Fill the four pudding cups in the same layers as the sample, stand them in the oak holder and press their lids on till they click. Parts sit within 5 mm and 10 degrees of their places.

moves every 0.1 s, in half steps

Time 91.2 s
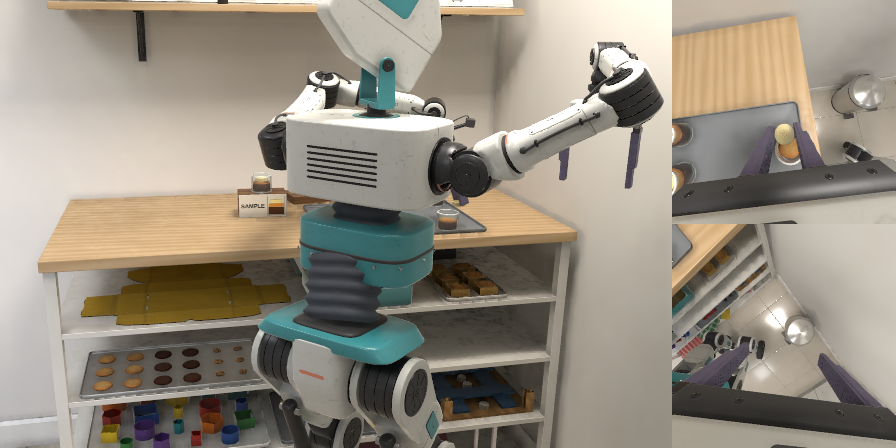C516 R644581640500600500584500445128e629527568 L590617740534594508522500402036e493541738

hold
L498500499
L485502495
L472504489
L468508488
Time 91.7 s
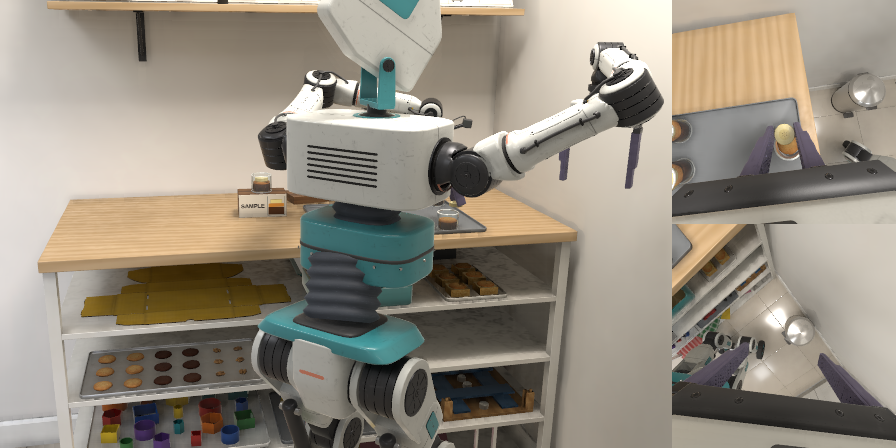C516 R644581640500600500584500445128e629527568 L587617739534594508522500402036e491541738

L470512489
L482516492
L493518497499500502500
L498514499
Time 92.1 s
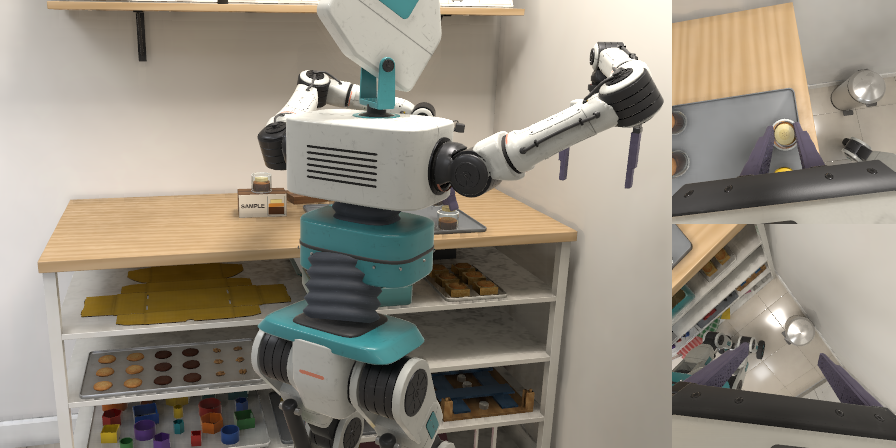C516 R644581640500600500584500445128e629527568 L583620737533594507522500402036e487541739

L500508500500500500514
hold
hold
hold
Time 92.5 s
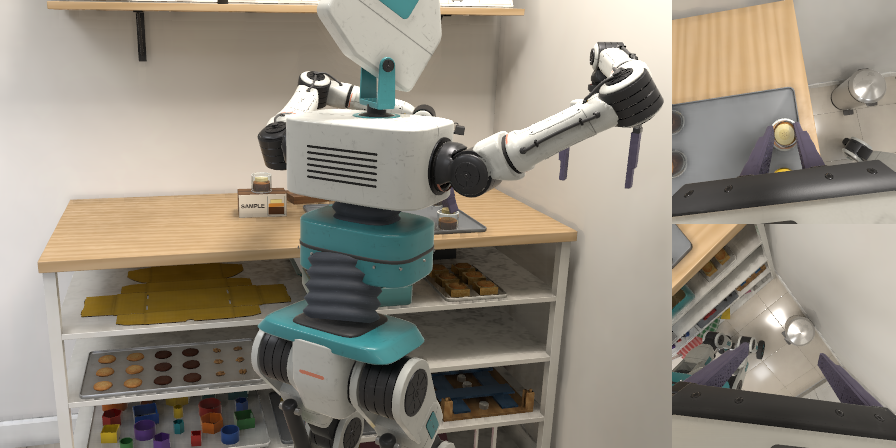C516 R644581640500600500584500445128e629527568 L583622737533594507522500402036e487541739

hold
hold
hold
hold
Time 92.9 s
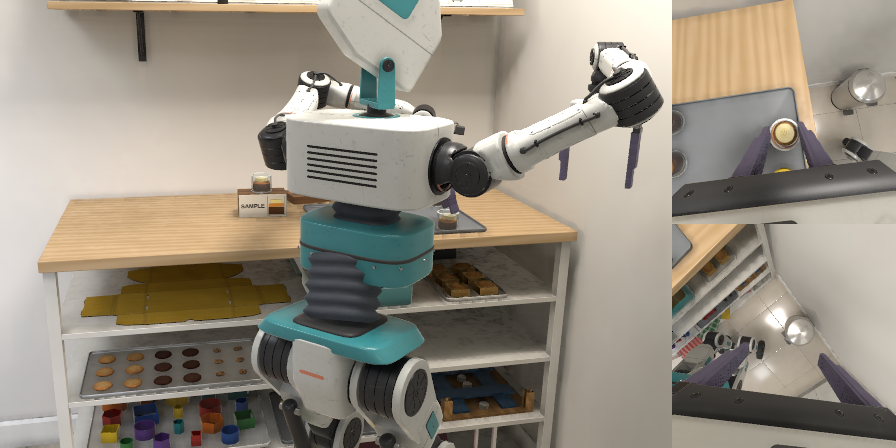C516 R644581640500600500584500445128e629527568 L583621737533594507522500402050e487541739

L498516499500500500521
L498532499
L499536502e506506501
L500530500e506506501
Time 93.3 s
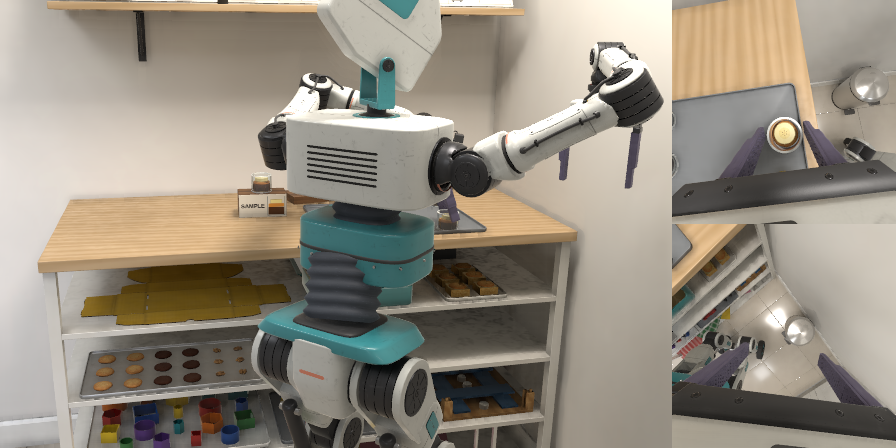C516 R644581640500600500584500445128e629527568 L583628738533594507522500402071e488543740

L500520500
L500512500
L500504500
hold
hold
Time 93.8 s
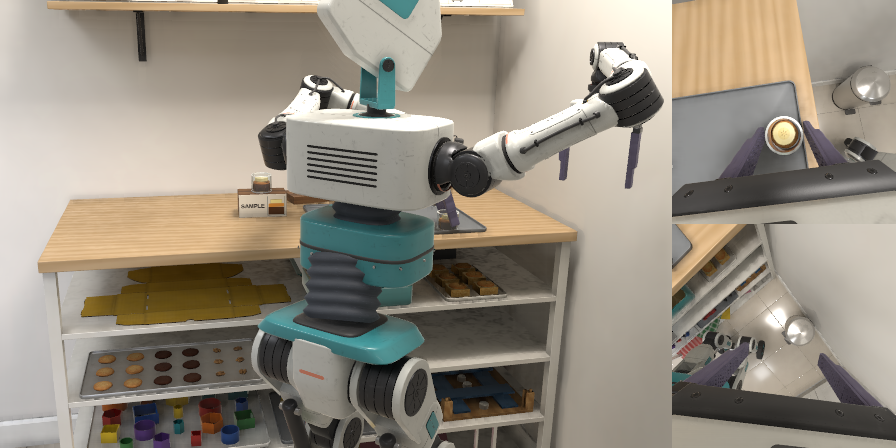C516 R644581640500600500584500445128e629527568 L583630737533594507522500402071e489544740

L500498500500500500480
hold
L500500500
hold
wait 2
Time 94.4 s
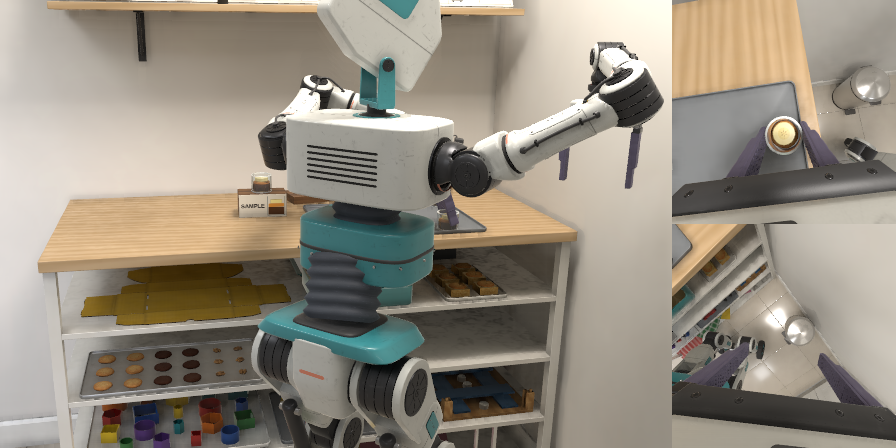C516 R644581640500600500584500445128e629527568 L583630737533594507522500402059e489544740

hold
hold
L492488507500498500500
L479476517
L458474534500496500500
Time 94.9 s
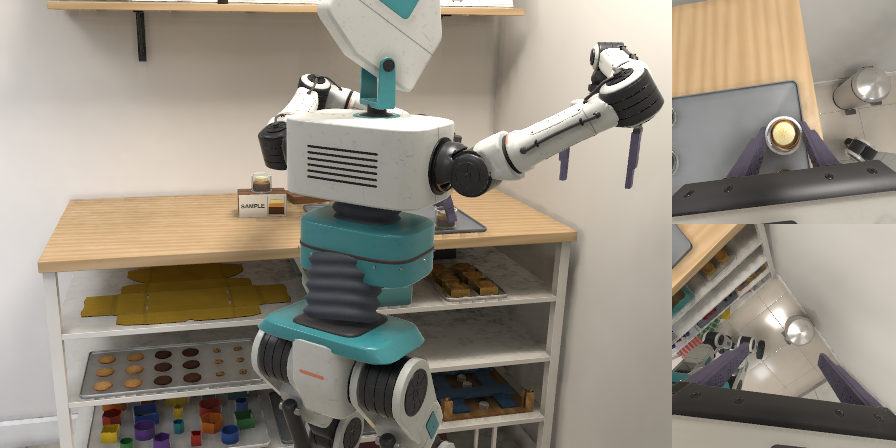C516 R645581640500600500584500445128e629527568 L581627739533594508523500403059e486543740

L438482549500494500500
L425486558500492500500
L418488564500492500500
L417492566499492502500e421504499
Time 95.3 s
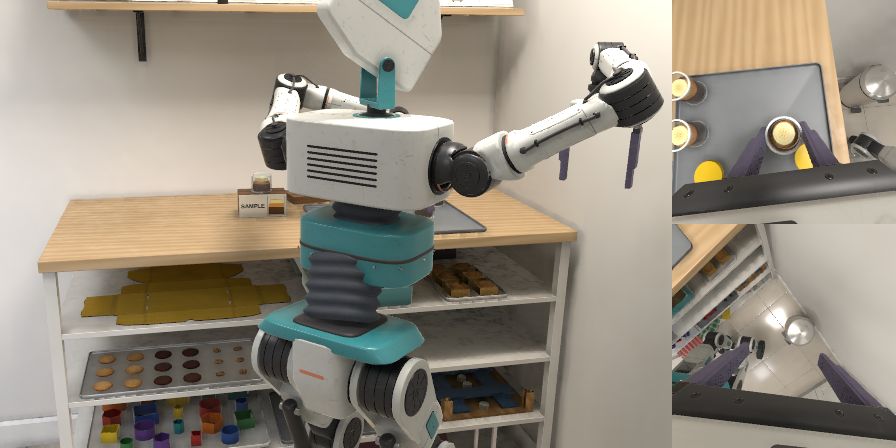C516 R644581640500600500584500445128e629527568 L565624752533594510528500404059e469544742

L417494566499492502500e426504495
L417494566500492500500e429510492
L417494566500492500500e430516490
L417494566502492501500e435516488
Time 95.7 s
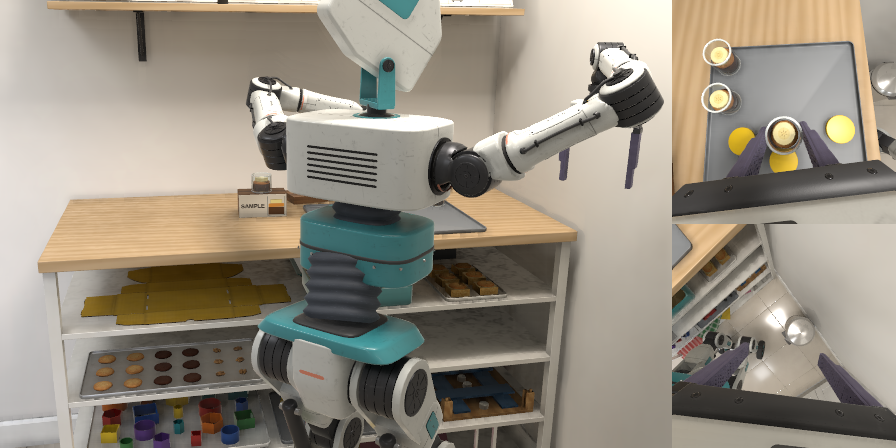C516 R644581640500600500584500445128e629527568 L547623766533594511534499406059e453546740

L417496566502492501500e442516487
L417498566499492502500e449514486
L416496567499492502500e456512485
L416496567502492501500
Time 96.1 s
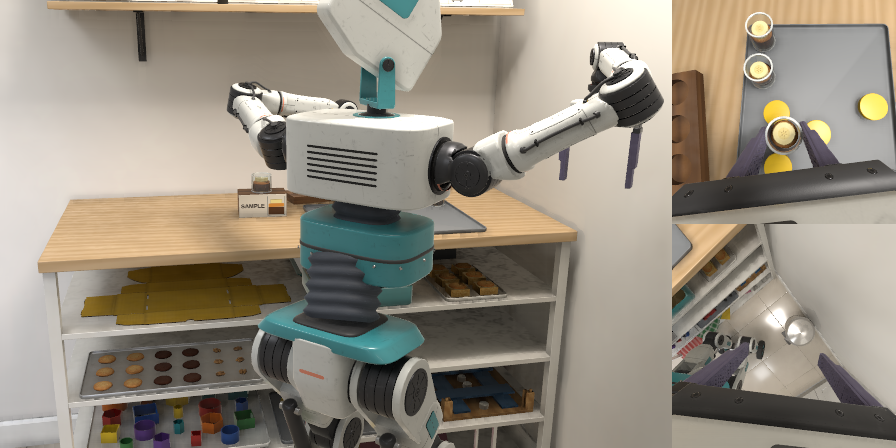C516 R644581640500600500584500445128e629527568 L528622781531594513539499408059e441549737

L417498566502492501500
L417500566500492500500
L421500563500492500500
L434500553502492501500
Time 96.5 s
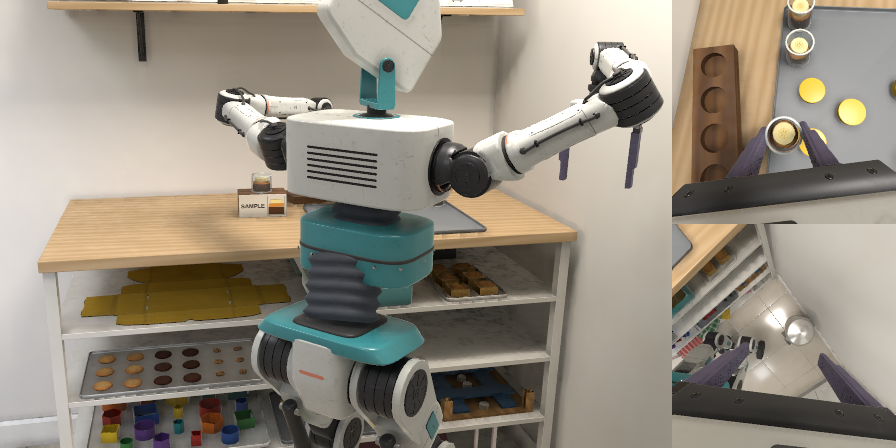C516 R644581640500600500584500445128e629527568 L510622796531594515544499410059e434553735

L450498541502494501500
L472500522
L490500507
hold
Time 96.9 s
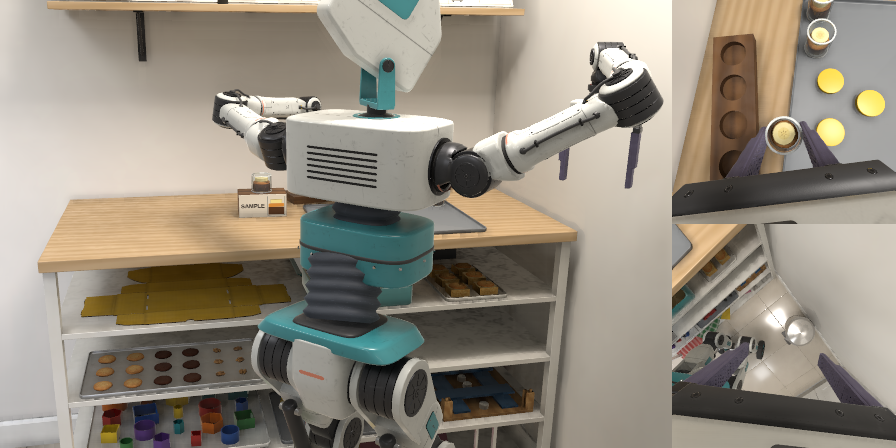C516 R644581640500600500584500445128e629527568 L503622801530594516547500412059e433555734

hold
L483498514500498500500e502494501
L464498530500496500500
L444498545500494500500
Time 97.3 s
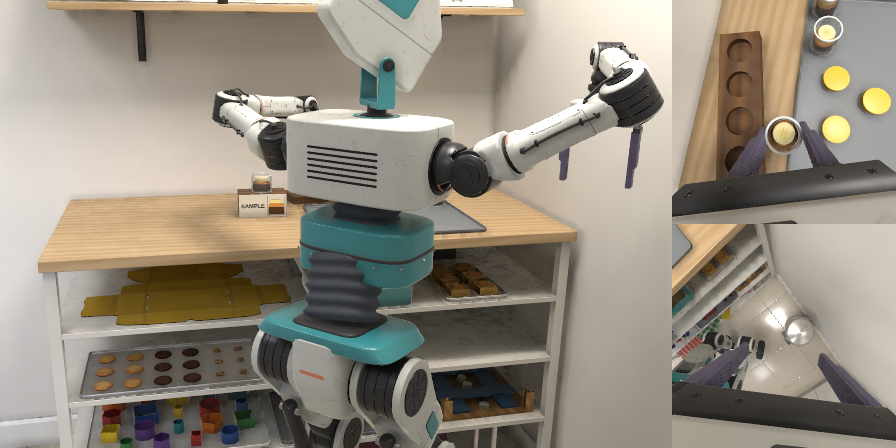C516 R644581640500600500584500445128e629527568 L499621805530594516548500412059e433554734

L432500553500492500500
L431500554500494500500
L435500552502494501500
L445504543502494501500
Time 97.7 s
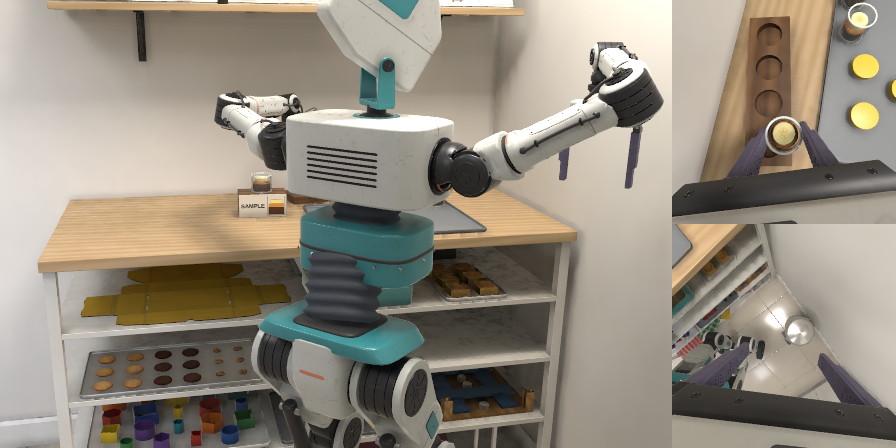C516 R644581640500600500584500445128e629527568 L484622816530594517552499415059e434556736

L458506534
L475512521502498501500
L489516510
L496512505
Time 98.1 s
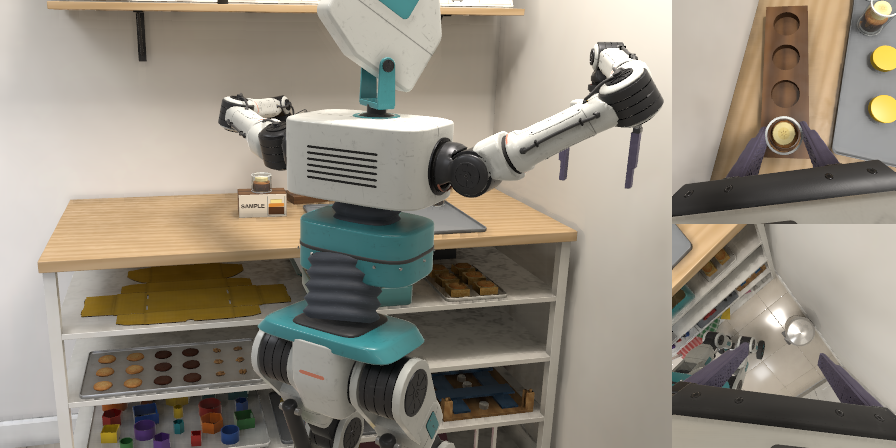C516 R644581640500600500584500445128e629527568 L478624821529594519554500416059e436558737

L497508501
hold
hold
hold
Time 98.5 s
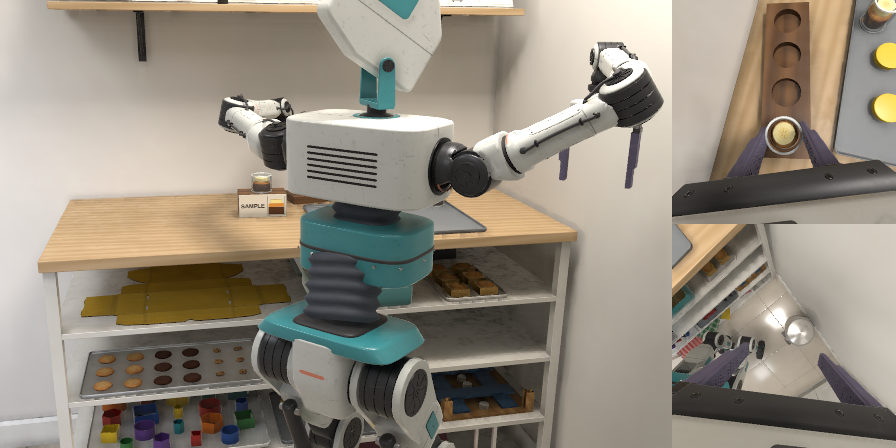C516 R644581640500600500584500445128e629527568 L478625821529594519554500416059e436558737

L500504500
L500510500
L500510500
L500506500500498500514
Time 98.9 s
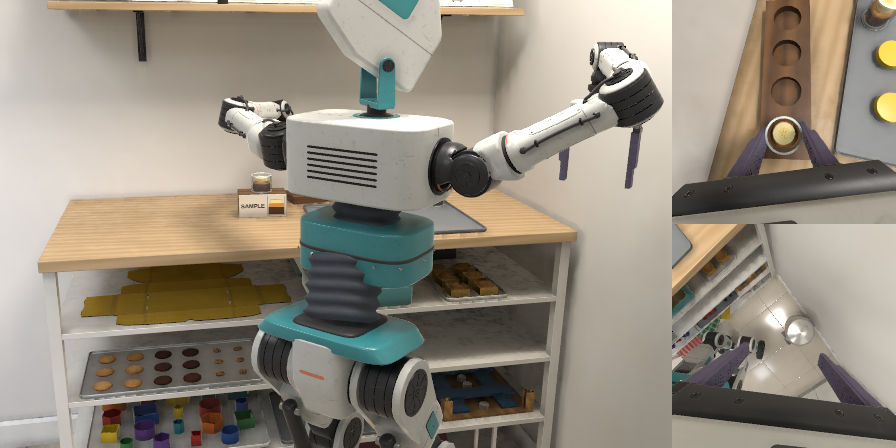C516 R644581640500600500584500445128e629527568 L478627821529594519554500416059e436559737

L500502500500498500512
hold
hold
hold
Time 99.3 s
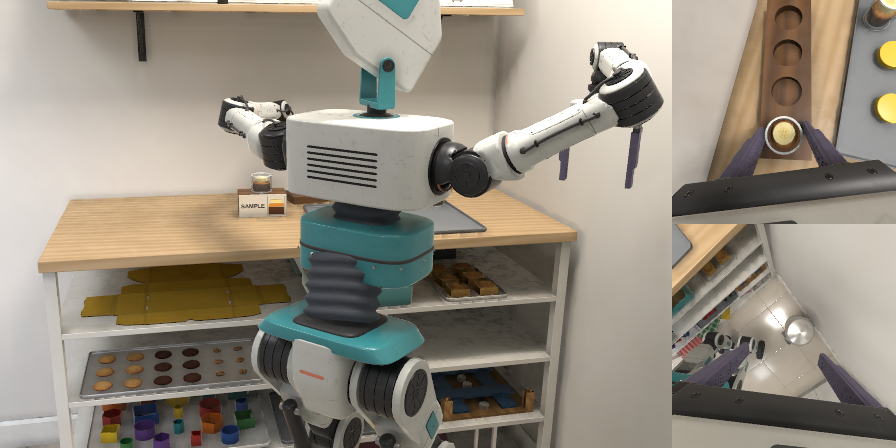C516 R644581640500600500584500445128e629527568 L478627821529594519555500416071e436559737

hold
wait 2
L500476500
L503452499
L509446500e507472499
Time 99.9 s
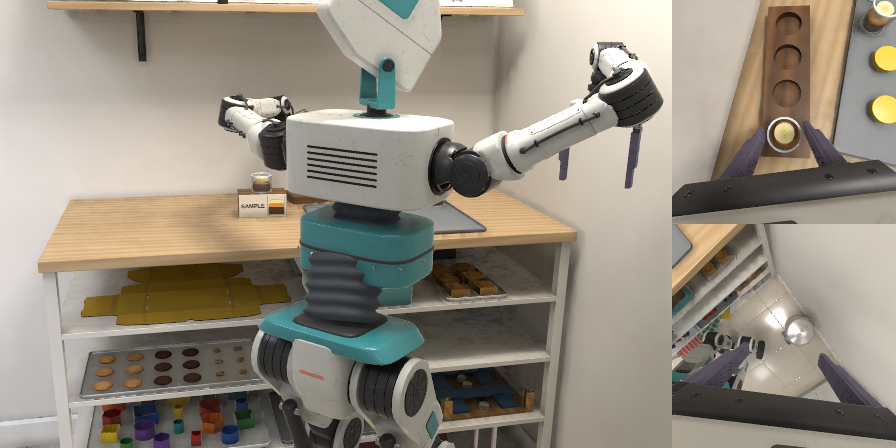C516 R644581640500600500584500445128e629527568 L478622821529594519554500416071e436557737

L516456499500498500500e508478502
L535474496501494498500e503488499
L556490493502492496500e503492499
L579498490502490495500e508492502
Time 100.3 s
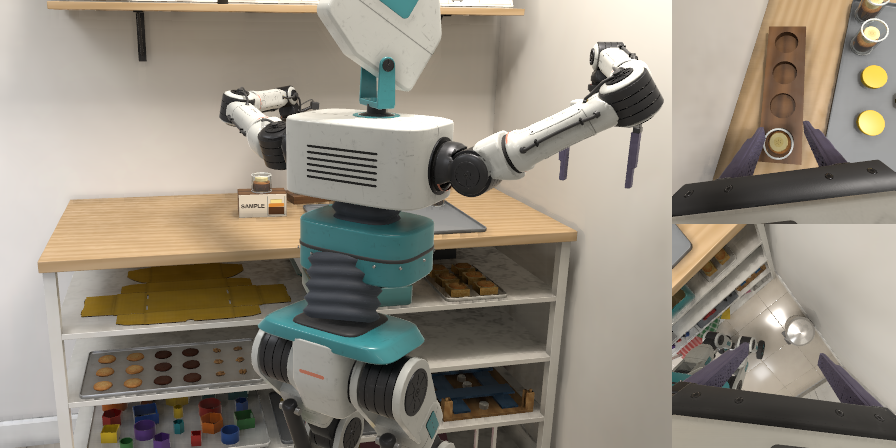C516 R644581640500600500584500445128e629527568 L486616820529593521558500418071e437553737

L595500489505488494500e514490504
L602500489506486492500
L602498487506484492500
L601500487505484494500
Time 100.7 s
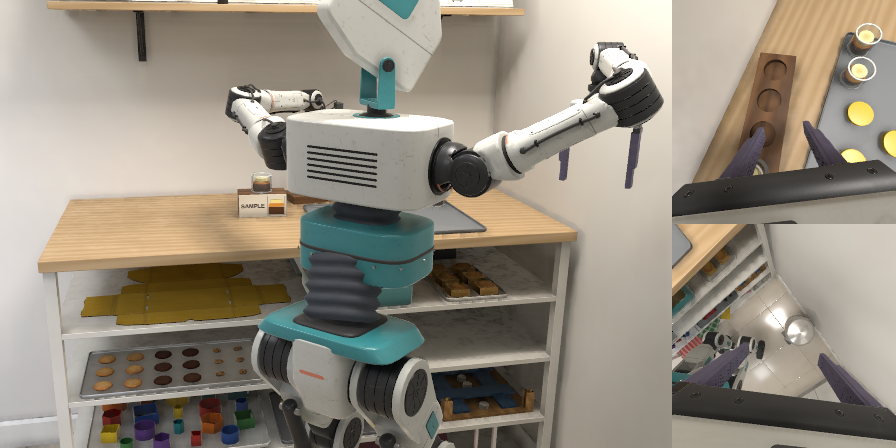C516 R644581640500600500584500445128e629527568 L508616818531591528566500425071e442551738

L601500487505486494500
L600502488508486493500
L600502488508486493500
L601500487505486494500
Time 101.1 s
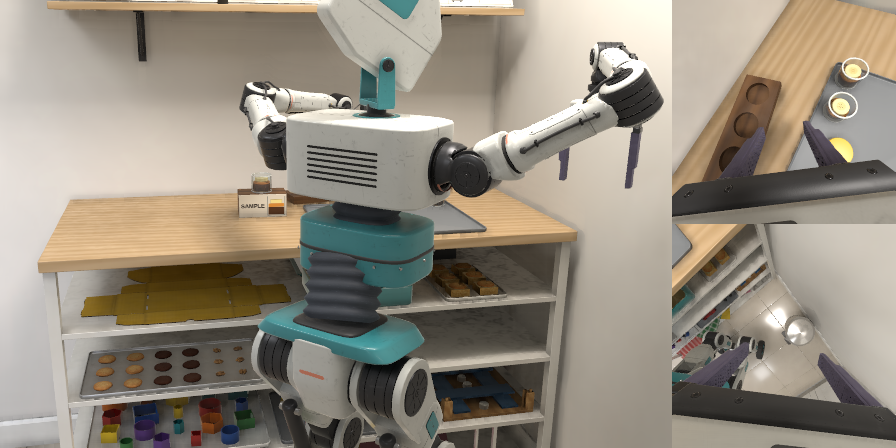C516 R644581640500600500584500445128e629527568 L530616815532588536574500433071e452549741

L602500487507486494500e570482510
L600502488507486494500e574480505
L600502488507486494500
L600502488507486494500
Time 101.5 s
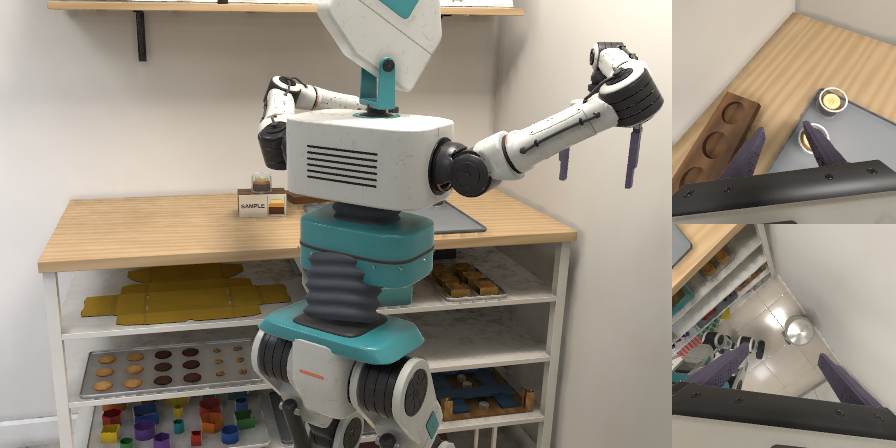C516 R644581640500600500584500445128e629527568 L552616812531584543581500441071e469545742

L600502488509486495500
L598502488509486495500
L595504489507486494500
L579506490507488494500
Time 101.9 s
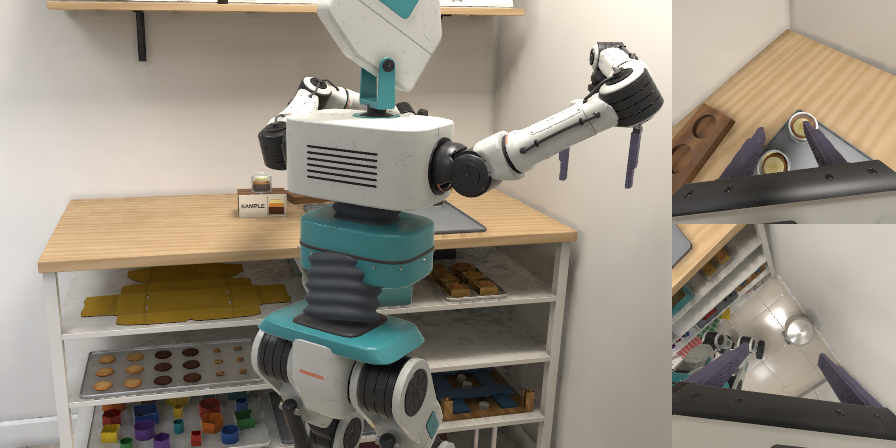C516 R644581640500600500584500445128e629527568 L574617809529581551587500451071e489546740

L559508492506492496500
L530504496
L509500500502498501500
hold
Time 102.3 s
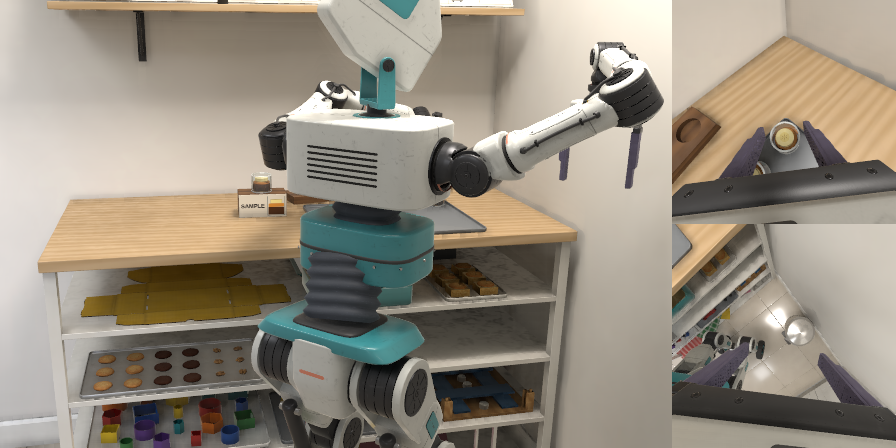C516 R644581640500600500584500445128e629527568 L582618808528579555589500454071e498548738

hold
hold
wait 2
L499502502
hold
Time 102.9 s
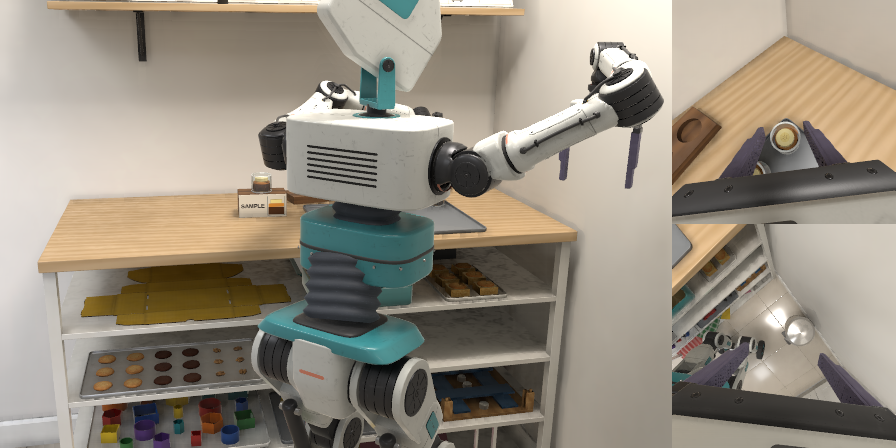C516 R644581640500600500584500445128e629527568 L582618808528579555589501454071e498548738

hold
hold
L498514499
L498530499
L498540499
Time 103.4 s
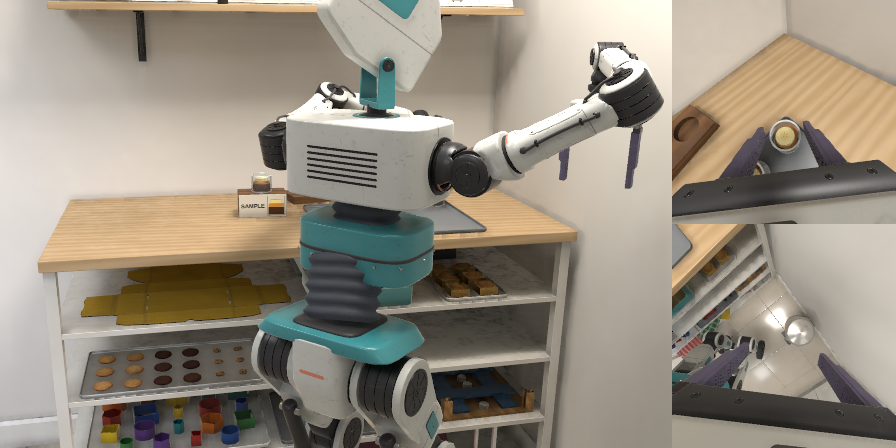C516 R644581640500600500584500445128e629527568 L582621808528579555589500454071e498550739

L500538500
L501530498
L500520500501500498500
L500512500
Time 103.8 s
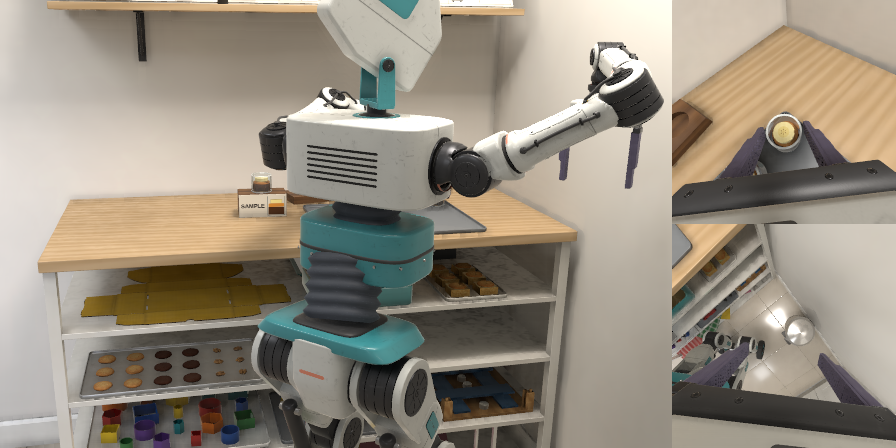C516 R644581640500600500584500445128e629527568 L582628808528579555589500454071e498553739

L500508500e496514505
hold
hold
hold
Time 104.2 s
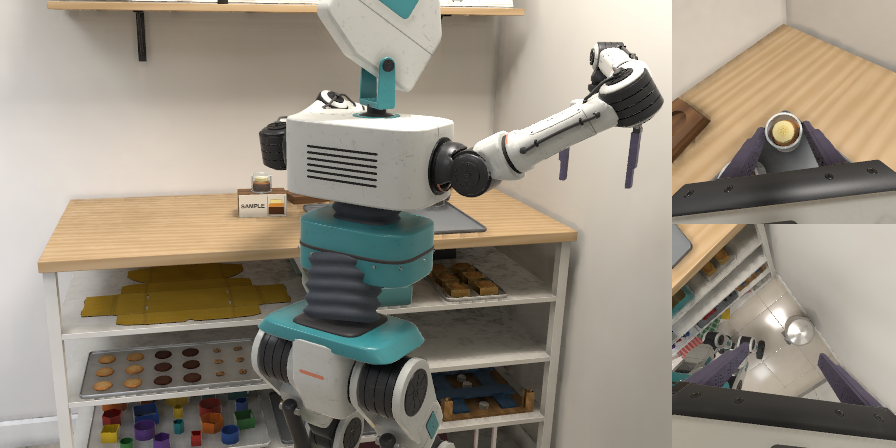C516 R644581640500600500584500445128e629527568 L582629808528579555589500454071e498554740

L500500500500500500481
hold
hold
hold
hold
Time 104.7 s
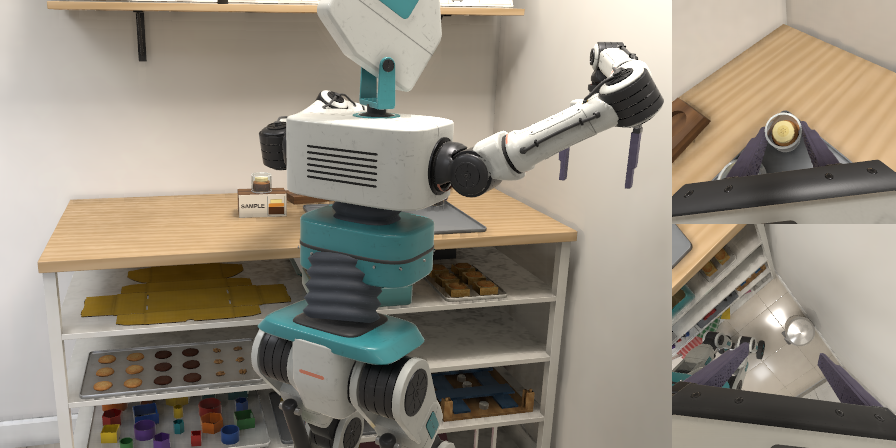C516 R644581640500600500584500445128e629527568 L582629808528579555589500454059e498554740

hold
L500500500500500500492
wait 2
L494484504
L486470511
L468466527
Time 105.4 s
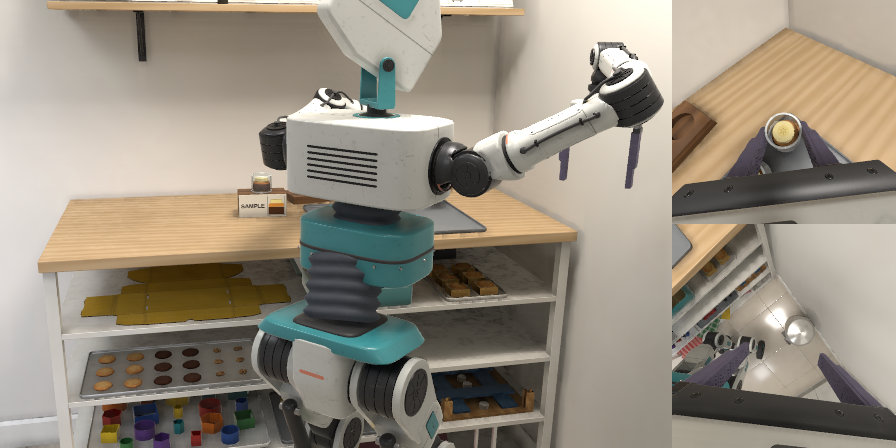C516 R644581640500600500584500445128e629527568 L580625810528579555589500454059e496553740

L448472542
L432480557
L425486563
L422492565
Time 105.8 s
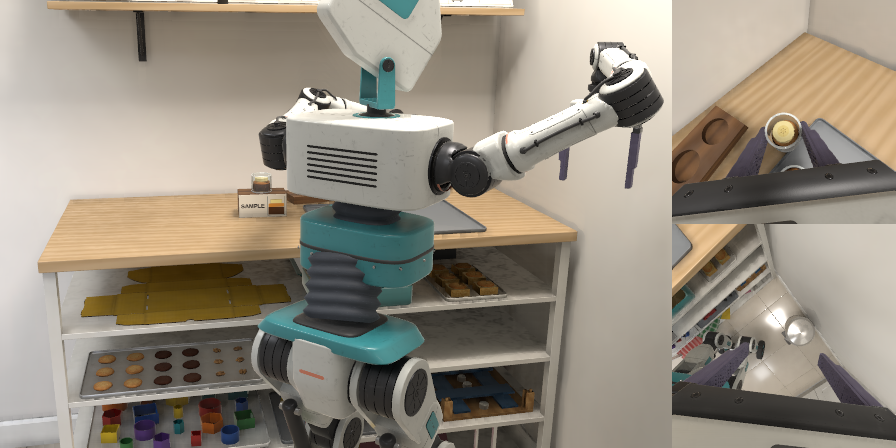C516 R644581640500600500584500445128e629527568 L565621822528579555589500454059e486553743

L423496564
L436498554
L452498542
L475500521
